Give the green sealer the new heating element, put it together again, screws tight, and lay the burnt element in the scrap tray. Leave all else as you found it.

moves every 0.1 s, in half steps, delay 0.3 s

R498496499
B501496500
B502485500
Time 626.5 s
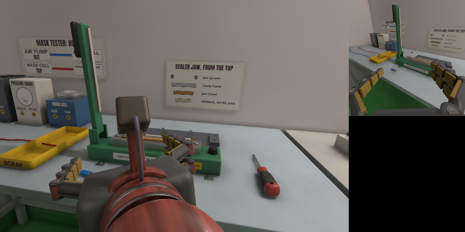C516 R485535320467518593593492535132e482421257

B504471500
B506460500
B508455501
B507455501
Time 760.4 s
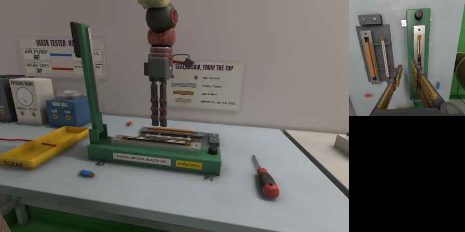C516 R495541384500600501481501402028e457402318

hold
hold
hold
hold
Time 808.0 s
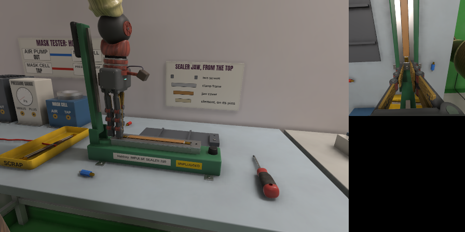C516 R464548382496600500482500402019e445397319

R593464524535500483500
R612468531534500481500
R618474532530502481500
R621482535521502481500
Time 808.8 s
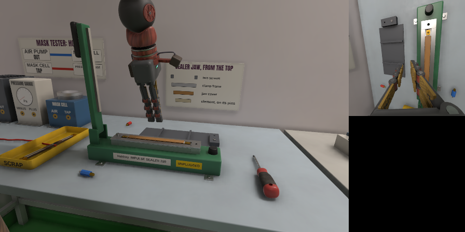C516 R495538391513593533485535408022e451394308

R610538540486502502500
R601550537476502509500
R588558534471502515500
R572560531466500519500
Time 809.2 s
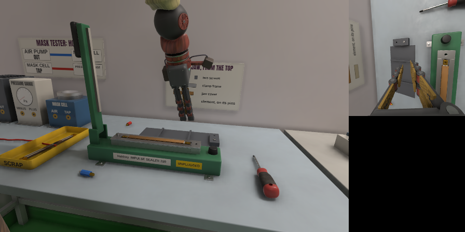C516 R519540399520592535486537408022e463402315

R557558525465500521500
R538546514472500519500
R518532505483500511500
R504514499493500504500
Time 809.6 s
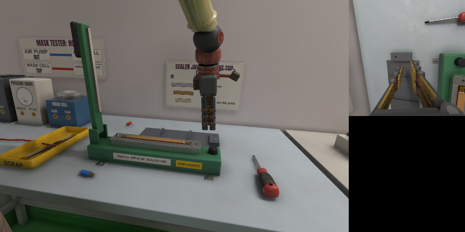C516 R538552407510598515483516403022e479420330

hold
hold
hold
hold
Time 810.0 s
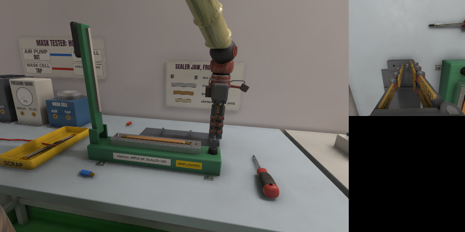C516 R544560409500600500482499402022e487435339

hold
hold
hold
hold
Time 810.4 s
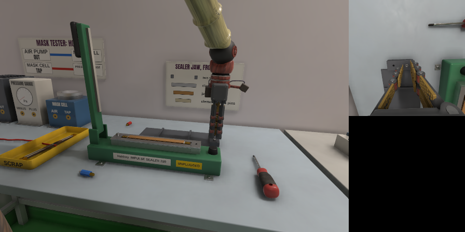C516 R544560409500600500482500402022e487435339

hold
R498496499
R498494499
R498494499
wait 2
R498504499
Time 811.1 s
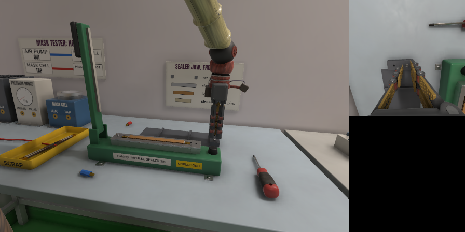C516 R544559409500600500482500402022e487435339

R498512499
R498516499
R499512498
R499506498
R499502496
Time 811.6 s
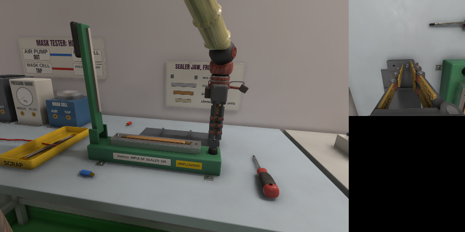C516 R544561409500600500482500402022e487436339

R497502497500500500478
hold
hold
hold
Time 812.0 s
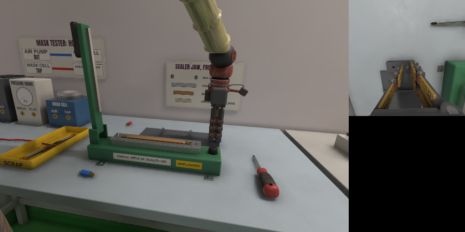C516 R544563410500600500482500402022e487438340

hold
hold
R498500499
hold
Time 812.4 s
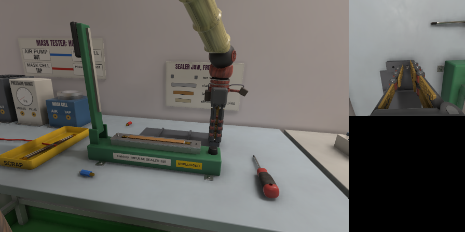C516 R544563409500600499482499402020e488438340

hold
hold
hold
R497492497
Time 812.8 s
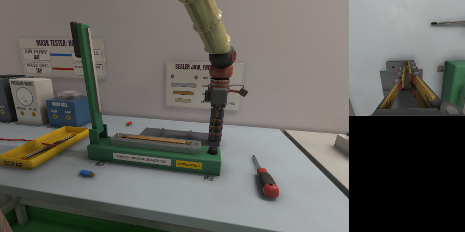C516 R544563410500600500482500402007e488438340

R497486497
R497478497
R497474497
R498478499
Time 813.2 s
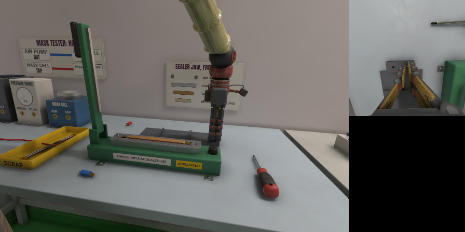C516 R544563410500600500482500402006e487438340

hold
R499496498
hold
hold
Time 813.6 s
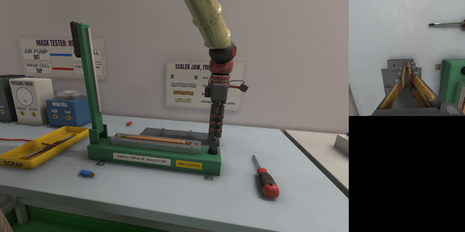C516 R544559410500600500482500402006e487435339

hold
R497488497
R494478493
R482458476
R466442456
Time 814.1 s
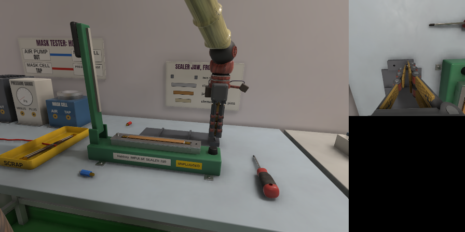C516 R544560410500600500482500402006e487436339

R450430431
R441430413
R439440399
R439456395
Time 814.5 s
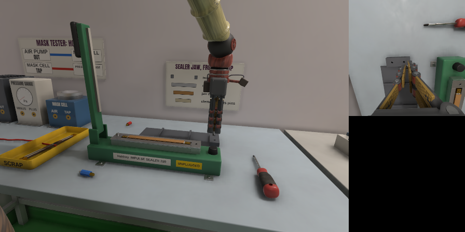C516 R541553406500600500482501402006e484427335

R444484389
R451504392
R466518422
R483518463
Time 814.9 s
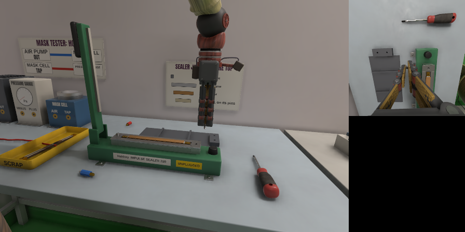C516 R529541387501600501482501402006e474409321

R495514489
hold
hold
hold
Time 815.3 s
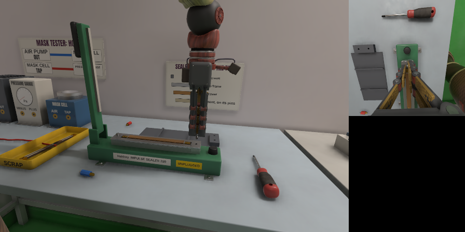C516 R522544371500600501482501402006e471403314

hold
hold
hold
hold
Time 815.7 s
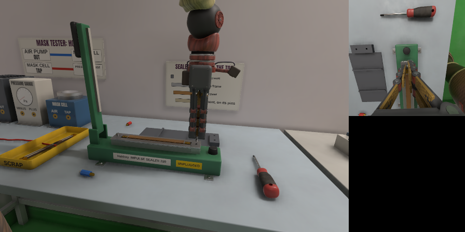C516 R522545371500600500482500402006e471403314

R498496499
R498498499
R498502499
R498504499
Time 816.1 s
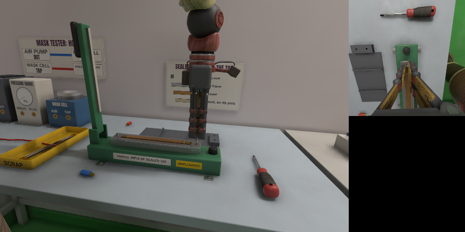C516 R522545371500600500482500402006e471403314

R498504499
R498502499
R497502497
R497502497
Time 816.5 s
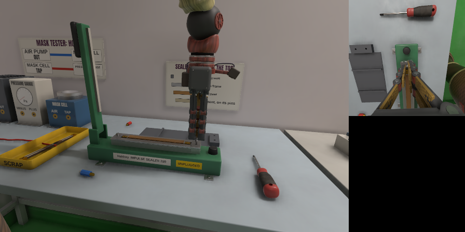C516 R522546371500600500482500402006e471404314

R499504496
R499504498
R499504498
R498502499
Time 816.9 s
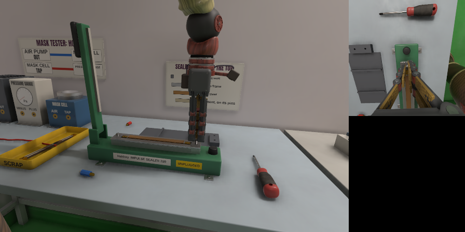C516 R522547371500600500482500402006e472404315

hold
hold
R497496497500500500513
hold
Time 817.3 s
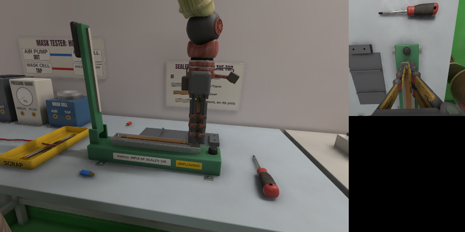C516 R522548371500600500482500402006e472405315

hold
hold
hold
hold
hold
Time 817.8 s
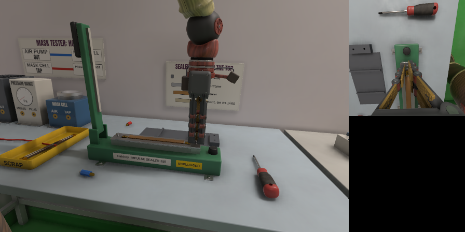C516 R522548371500600500482500402015e472405315

hold
R499490498
R499482498502506499500
R503472495504530499500
R505466490508560500526
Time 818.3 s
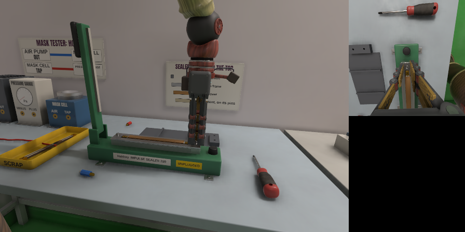C516 R522548371500600500482500402019e472405315

R514470485511584501500
R523480479514598504500
R530488474514604506500
R531490472515606508500
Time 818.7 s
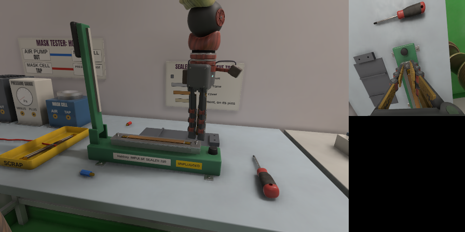C516 R523543370501600504455503411019e471402312

R533494469514606512500
R533496469515608514500
R536498468515608516500
R536500468516606518500
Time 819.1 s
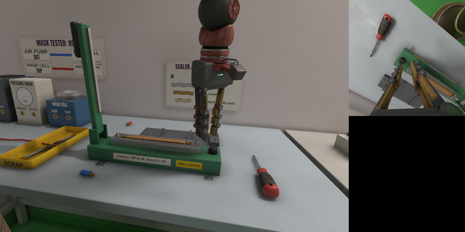C516 R529541365502599513407507464030e472400306

R536502468516606520500
R538504468517606522500
R539506470518604524500
R539508470519604528500
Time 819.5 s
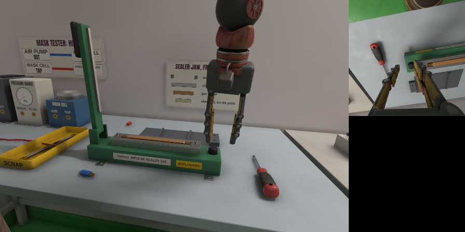C516 R537542359503598522408494539045e475399301

R537508470520604532500
R536510468520604534500
R535510471519602534500
R536512473519600536500
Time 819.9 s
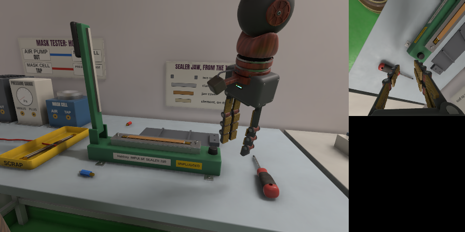C516 R545544354505595531461473588045e480401297

R534514475520600540500
R532516474521600542500
R530516476522598546500
R531516478522596546500
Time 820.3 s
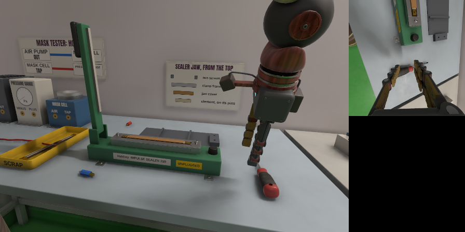C516 R553547348507592539537461584045e486403293

R528518481523596548500
R523520485523592548500
R514518492518574540500
R507512496514552531500
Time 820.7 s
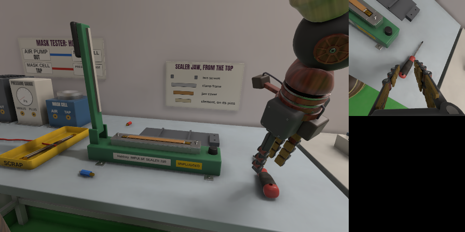C516 R560551344508588548591474533045e493407289

R502504499507528517500
hold
hold
hold
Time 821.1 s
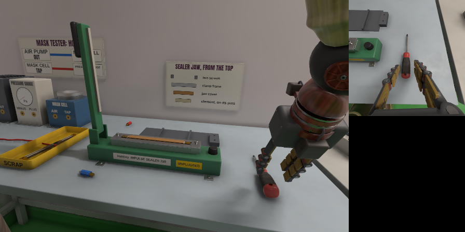C516 R563555343509584553599500484045e499410287

R499496498502500499500
R499496498
hold
hold
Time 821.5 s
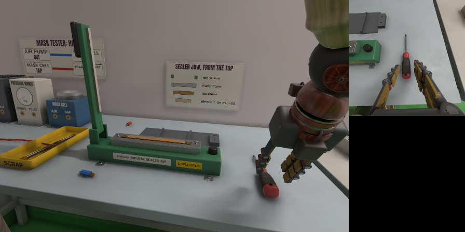C516 R562555343509584553598500482045e499411287

R494500500499502498500
R490506501498504499500
R493518504
R498526507
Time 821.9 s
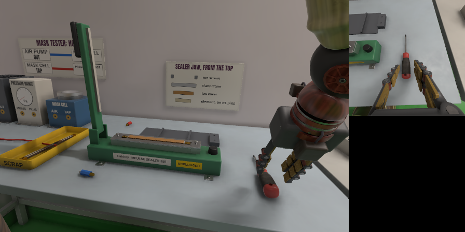C516 R563555343510584554598500482045e499411287

R500534506
R500530506
R499522504
R499510502
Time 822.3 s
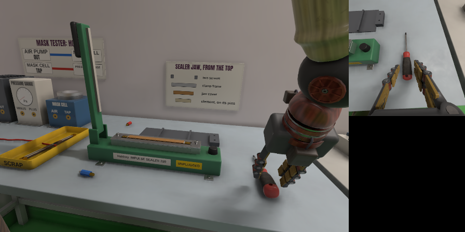C516 R562560344511584553598500481045e500413289

hold
R498498499
hold
R498498499500500500460
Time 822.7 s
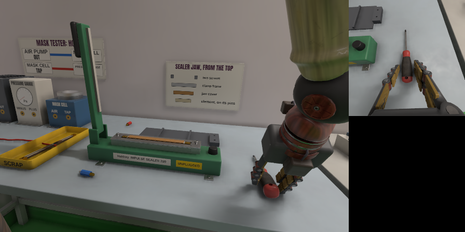C516 R562564346511584553598500481045e502417290

R498496499500500500460
R498498499500500500460
hold
R498498499502500499460
R498498499502500499465
hold
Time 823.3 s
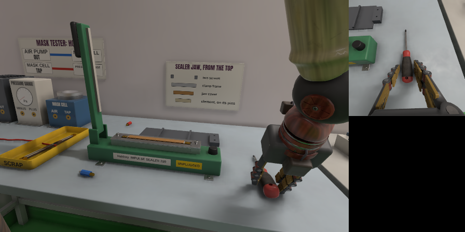C516 R562565346511584553598500480042e502417291

hold
R498496499
R498490499
R498484499
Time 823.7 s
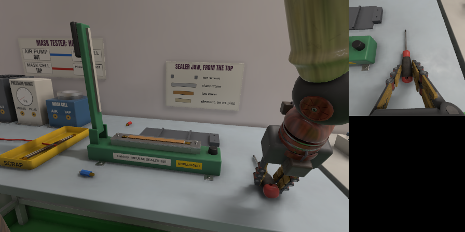C516 R562565346511584553598499481033e502417290

R499474498
R497472497
R497478497
hold
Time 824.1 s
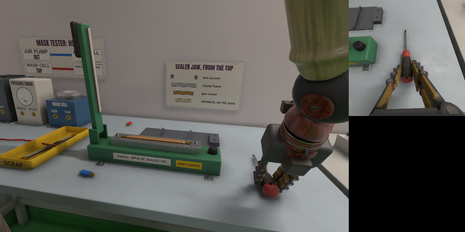C516 R562564346511584553598500480032e502417290

hold
R500496500
R499492498499496498500
R504476499497482490500
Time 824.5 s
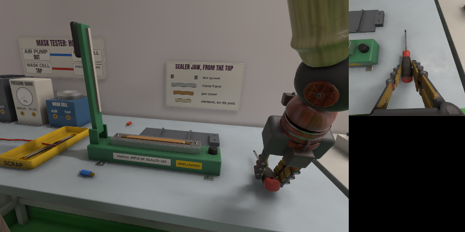C516 R562560345511584553598499480032e500414290

R510458499496464480500
R518436505494438473500
R520424511490418467500
R519422521492404465500
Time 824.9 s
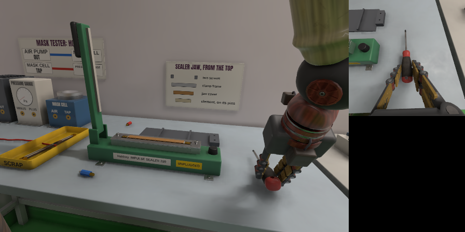C516 R562559346510584553599497485032e500413290

R511428530494400466500
R501434539499398469500
R495436545503398470500
R488440550508400471500
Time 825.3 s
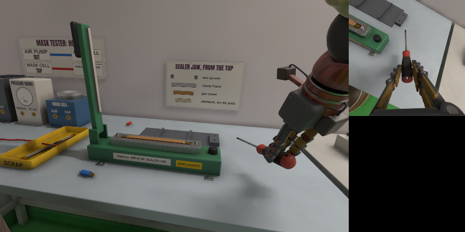C516 R566545348501586551590477538032e498409289

R480444552513400473500
R470444555515400475500
R464448553520400477500
R455450551525402478500
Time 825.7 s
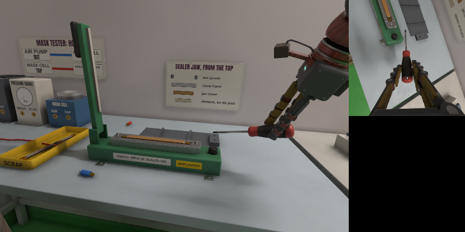C516 R566533357484587546536462585032e499410293

R449454546528404481500
R444454542533404484500
R440456537535404485500
R437458527540406488500
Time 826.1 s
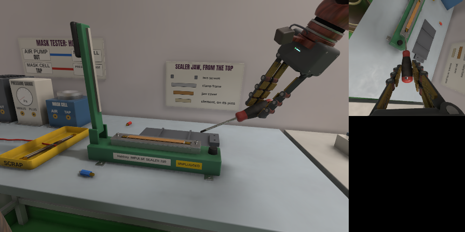C516 R560523368467586540467450580032e500413300

R435458521543408489500
R434460511548410492500
R437462504550412493500
R440466495553416497500
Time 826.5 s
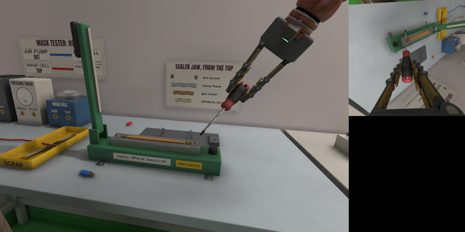C516 R548515376452581532422443527032e499414306

R444470487554416499500
R453476481556418500500
R460484477559422501500
R469494472560428505500
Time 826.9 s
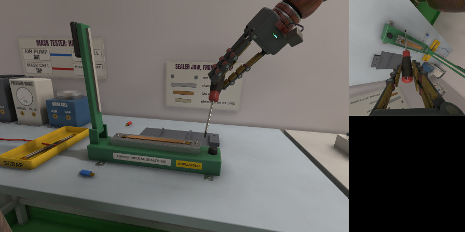C516 R536508378438574524424450458032e497415309

R477504471556434506500
R489508476543452506500
R495508485528470504500
R497504490513486502500
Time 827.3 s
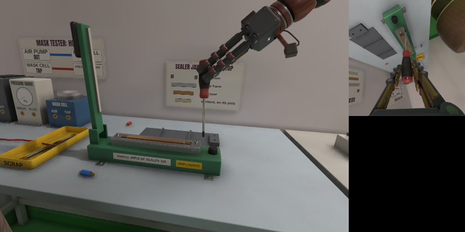C516 R527505374426565515463478410032e498417310

hold
hold
hold
R498496499
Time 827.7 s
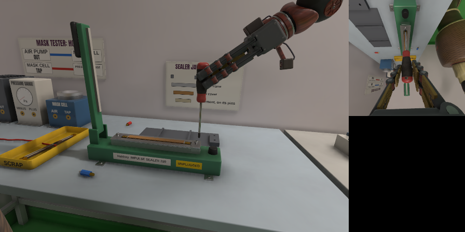C516 R526507370420560510487499401032e501422312

hold
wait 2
R495500497
R491506497
R489508497
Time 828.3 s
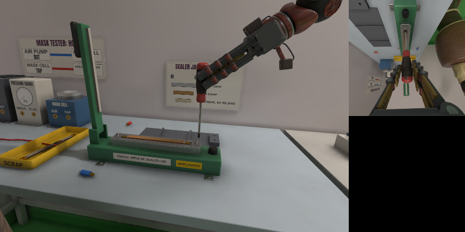C516 R526507371420560510487499401032e501422312

R491504497
R493502498
R495502497
R497504497
